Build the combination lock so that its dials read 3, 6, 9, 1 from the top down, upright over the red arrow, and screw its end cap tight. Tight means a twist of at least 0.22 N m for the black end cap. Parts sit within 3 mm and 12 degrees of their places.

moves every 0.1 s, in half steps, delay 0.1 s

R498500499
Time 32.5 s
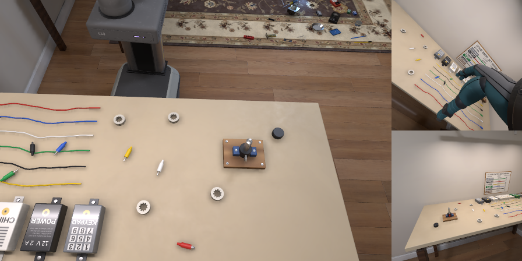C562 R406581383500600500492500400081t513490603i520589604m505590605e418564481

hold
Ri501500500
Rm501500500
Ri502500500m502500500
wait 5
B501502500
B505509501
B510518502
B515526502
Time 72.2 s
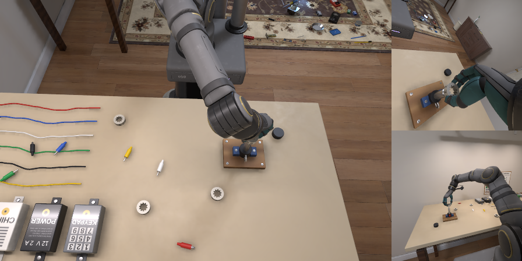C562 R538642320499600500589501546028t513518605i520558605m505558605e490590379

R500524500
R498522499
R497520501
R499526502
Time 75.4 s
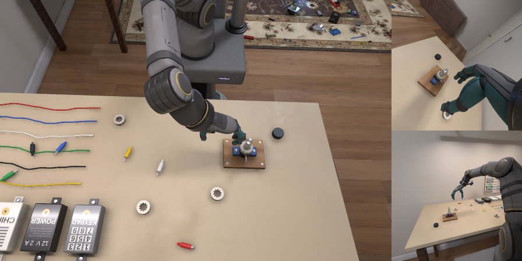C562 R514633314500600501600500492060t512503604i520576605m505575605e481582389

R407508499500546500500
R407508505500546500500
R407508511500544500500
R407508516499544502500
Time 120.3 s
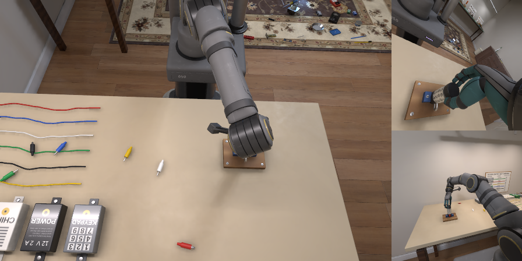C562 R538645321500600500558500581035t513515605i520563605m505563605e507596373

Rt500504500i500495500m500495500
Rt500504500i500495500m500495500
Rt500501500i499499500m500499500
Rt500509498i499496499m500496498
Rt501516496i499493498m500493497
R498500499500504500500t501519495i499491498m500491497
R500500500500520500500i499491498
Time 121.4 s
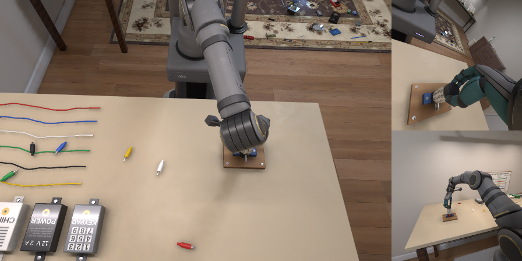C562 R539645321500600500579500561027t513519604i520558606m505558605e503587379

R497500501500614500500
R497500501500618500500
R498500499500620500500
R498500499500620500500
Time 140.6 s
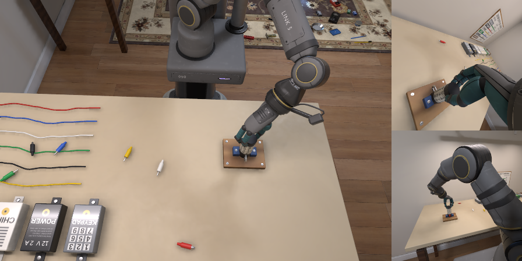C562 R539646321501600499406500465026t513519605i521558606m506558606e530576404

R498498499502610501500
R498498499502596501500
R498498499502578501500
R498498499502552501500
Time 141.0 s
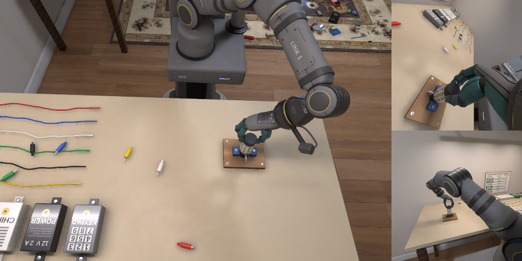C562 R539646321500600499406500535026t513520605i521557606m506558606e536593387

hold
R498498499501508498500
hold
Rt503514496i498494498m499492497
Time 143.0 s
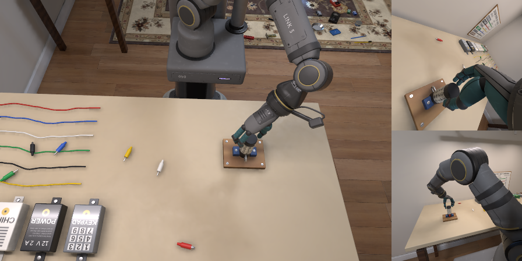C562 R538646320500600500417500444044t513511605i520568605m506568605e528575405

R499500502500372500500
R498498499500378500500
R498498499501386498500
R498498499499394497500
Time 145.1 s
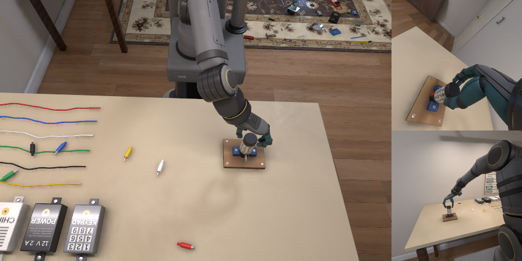C562 R538646321501600500594499466036t513515605i520564605m506564605e498572399

Rt500505500i500495500m500495500
Rt500505500i500495500m500494500
Rt500505500i500499500m499500500
Rt501513497i499494499m499494498
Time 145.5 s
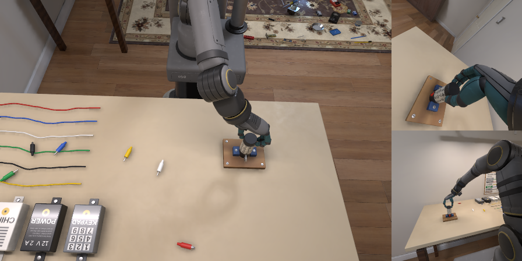C562 R538646321501600500594499466029t513518605i520560606m506560606e498572399

Rt502526491i498487496m499487495
Rt503535484i498481494m499481492
R501498498500510500500t503533485
R501498498500528500500t502531487m500483493
R501498498500550500500t502532486i497482494m500483493
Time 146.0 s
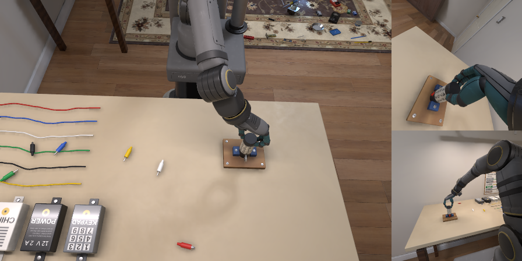C562 R538646321500600500593500463024t514522604i520558605m504559605e498571400

R501498498500572500500t503534485i497481494m500482493
R498498499500584500500t502528489i498485496m500485495
R498498499500590500500
R498500499500588500500t502525491i498487496m500487495
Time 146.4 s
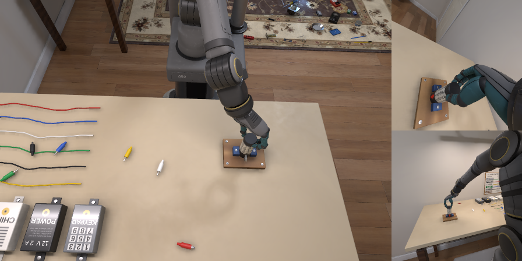C562 R538646321500600500568500427024t513521605i521558605m505559605e502567409

R498500499500586500500
R498500499500582500500t503527490i497486496m499486494
R498498499500578500500
R498498499500574500500t504530488i498484495m499484494e532502505
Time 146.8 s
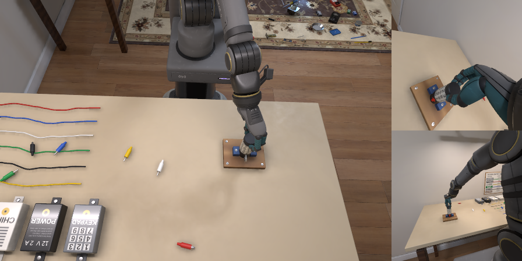C562 R539646321500600500522500403025t512521604i520558605m506559605e507566413

R496498499500570500500t505533485i497482494m499482492
R496498499497566501500t505532486i497483494m499482493
R496498499497562501500t505533485
R496498499500556500500t506534484i497482494m498482492
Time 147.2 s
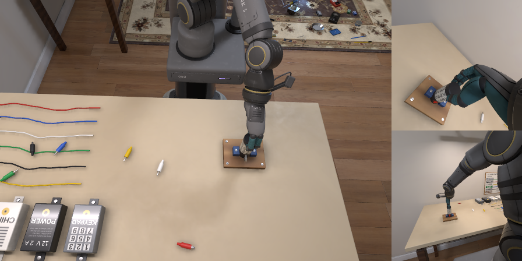C562 R539646321500600500480500402024t511521604i520558605m506559605e513567412

R496498499500552500500
R494498498500548500500
R494498500500546500500
R494496500500542500500
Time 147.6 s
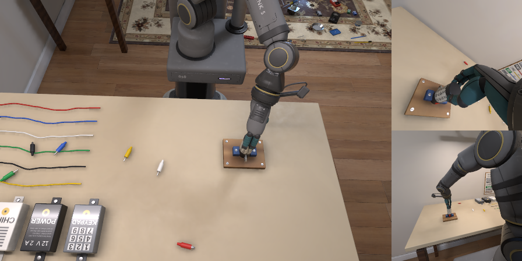C562 R539646321500600499451499413024t510521604i520557605m505559605e517569409

R494498500501542498500
R493498502503540499500
R493496502503538499500t510535484
R495498502502532501500
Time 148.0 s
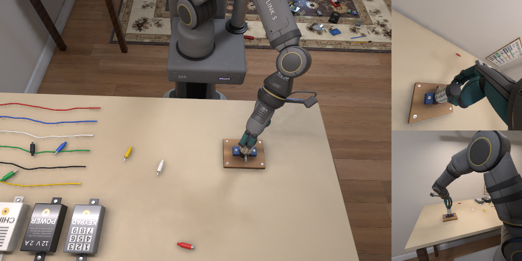C562 R539646320500600499433500426024t509521604i520557605m505559605e520571407

hold
hold
hold
R494496504501512498500
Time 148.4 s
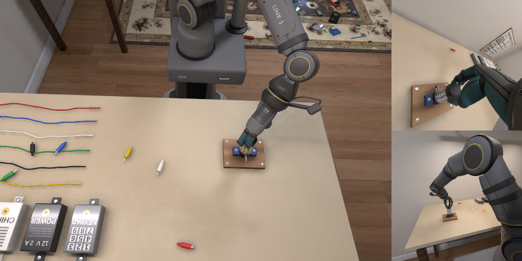C562 R539647320500600499424499435024t509521604i520556605m505559605e522572405

R494496504501522498500t512535483
R495496502503526499500
R495496502503526499500
hold
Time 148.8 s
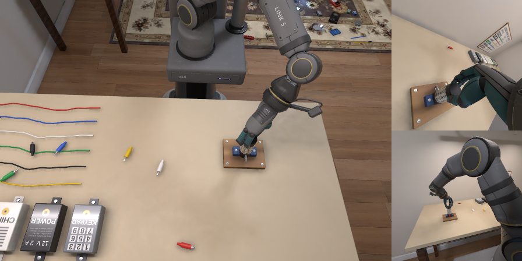C562 R539647320500600499418499443024t509521604i520556605m505559605e524574403

hold
Rt512535484
R494496504501504498500
hold
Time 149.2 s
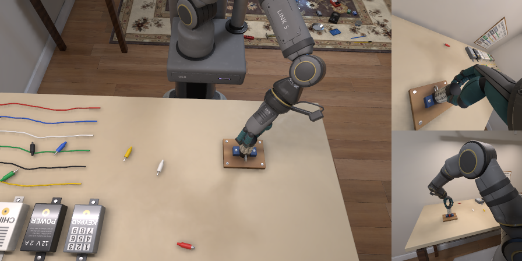C562 R539647320500600499415499447024t509521604i520556605m505559605e525574403

hold
R495496502503512499500t513536483i497483494
R495496502503520499500
R495496502503526499500
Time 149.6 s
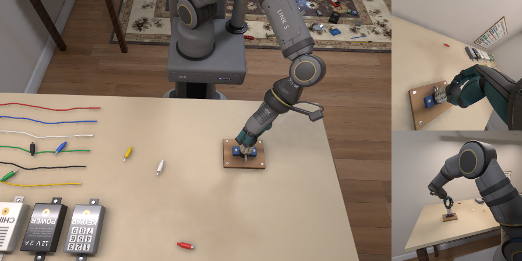C562 R539647320500600499413499450024t510521604i520556605m505559605e526575402

R494496504503526499500
R494496504503520499500
hold
R496496505501506498500
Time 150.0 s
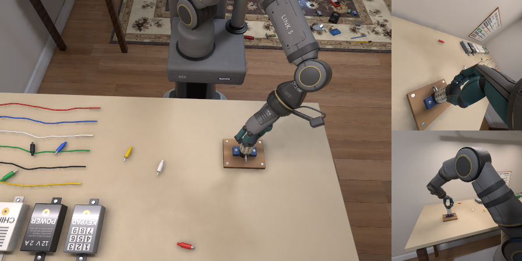C562 R539647320500600499408499461024t511521604i520556605m505559605e527577400

hold
hold
R496496505503512499500
R496496505503522499500
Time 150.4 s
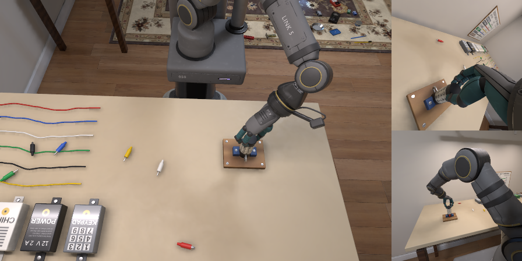C562 R539647320500600499408499462023t513521604i520556605m505559605e527577400

R496496505503528499500
R495496507501526498500
R495496507501520498500
hold
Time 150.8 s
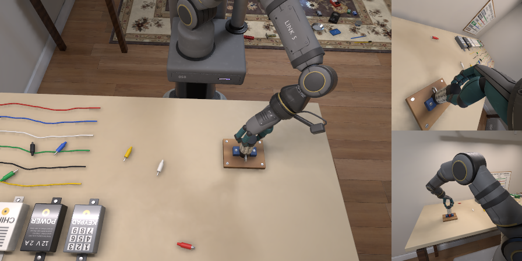C562 R539647320499600499403499474023t512521604i520555605m505559605e529579398

hold
hold
R495496507503502499500t507519494i498492497m500490497
Rt501500500i500499500m500499500
Rt500499500i500501500m500501500
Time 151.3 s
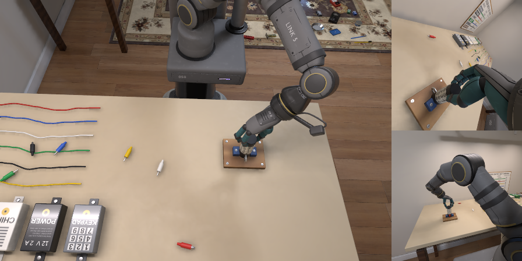C562 R539647320499600499403499476024t512521604i520555605m505559605e529580397

Rt500499500i500502500m499502500
Rt500500499i499502500m499502500
R499494504t500500499i499502500m500503500
R499480502501500498500t500493499i499508500m500508500
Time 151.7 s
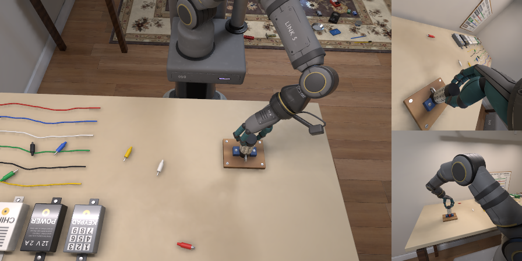C562 R539646321499600499403499477031t512517604i521559605m505561605e529580397

R497460501t501487500i499515500m500513500
R495434507t501484500i500518500m500515500
R495414515t501490501i500511500m500509500
R489414538t500496500i500504500m500503500
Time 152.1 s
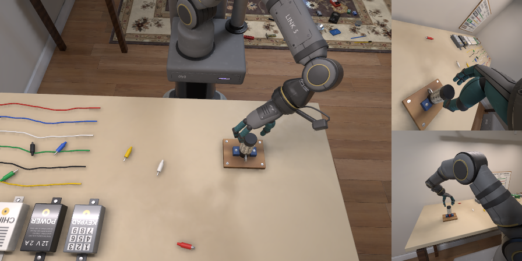C562 R538638321500600499403500477058t512504604i520575606m505575606e527577400

R482428555i500499500
R479450558t500501500
R483470547
R491486526
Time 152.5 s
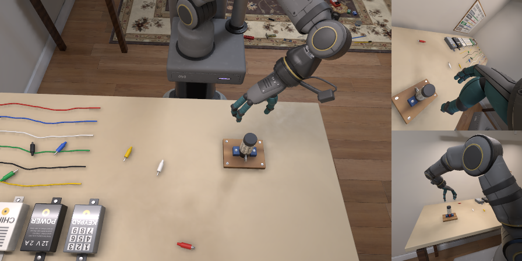C562 R536626330500600499403500477061t512503604i520576606m505576606e521571408

hold
hold
R498500499
hold
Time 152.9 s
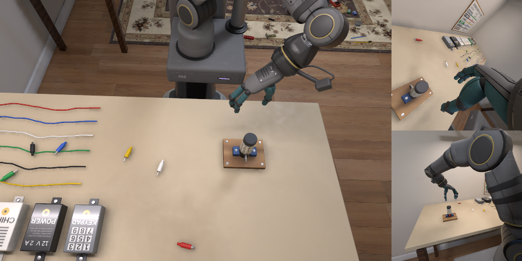C562 R535625333500600499403500477060t512503605i520576606m505576606e520570409

hold
hold
hold
hold
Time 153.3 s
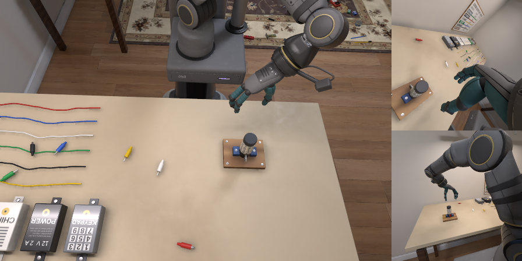C562 R535625333500600500403500477060t512503605i520576606m505576606e520570409

hold
hold
hold
hold
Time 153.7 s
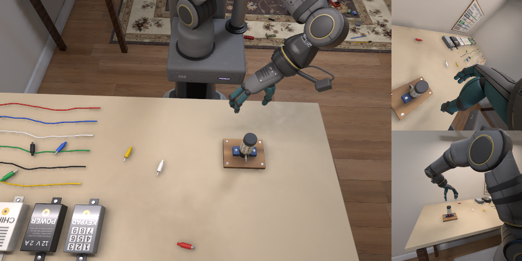C562 R535625333500600500403500477060t512503605i520576606m505576606e520570409

done
